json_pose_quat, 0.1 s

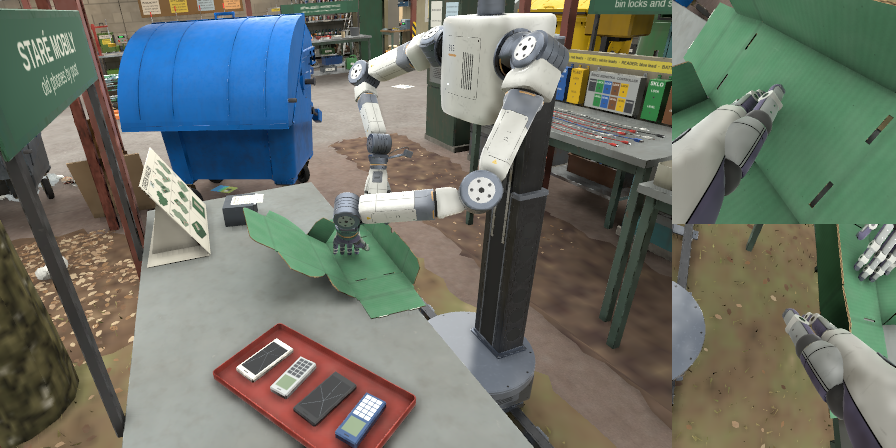R 280 -211 836, -14 -23 -96, 51 82 -27, 30, tips 55 104 74, 27 143 96, 4 154 102, -17 145 97, -40 121 88. L 510 105 814, 10 20 -97, 31 92 22, 29, tips 55 -104 74, 26 -143 97, 5 -153 103, -18 -144 97, -39 -120 89. Base. Camera 865 1117 1499, -26 -85 -45, -94 32 -6
{"right": {"position": [0.280, -0.211, 0.836], "rotation": [0.036, -0.270, -0.953, 0.132], "gripper": 0.030, "thumb": [0.055, 0.104, 0.074], "index": [0.027, 0.143, 0.096], "middle": [0.004, 0.154, 0.102], "ring": [-0.017, 0.145, 0.097], "little": [-0.040, 0.121, 0.088]}, "left": {"position": [0.510, 0.105, 0.814], "rotation": [0.031, 0.164, 0.980, 0.108], "gripper": 0.029, "thumb": [0.055, -0.104, 0.074], "index": [0.026, -0.143, 0.097], "middle": [0.005, -0.153, 0.103], "ring": [-0.018, -0.144, 0.097], "little": [-0.039, -0.120, 0.089]}, "base": [0.000, 0.000, 0.000]}

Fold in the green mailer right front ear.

{"right": {"position": [0.330, -0.210, 0.847], "rotation": [0.033, -0.220, -0.966, 0.135], "thumb": [0.055, 0.103, 0.075], "index": [0.027, 0.143, 0.097], "middle": [0.005, 0.153, 0.102], "ring": [-0.018, 0.146, 0.097], "little": [-0.039, 0.123, 0.086]}, "left": {"position": [0.505, 0.109, 0.804], "rotation": [0.026, 0.174, 0.974, 0.139], "gripper": 0.014, "index": [0.026, -0.144, 0.097], "middle": [0.011, -0.143, 0.113], "little": [-0.039, -0.123, 0.085]}}
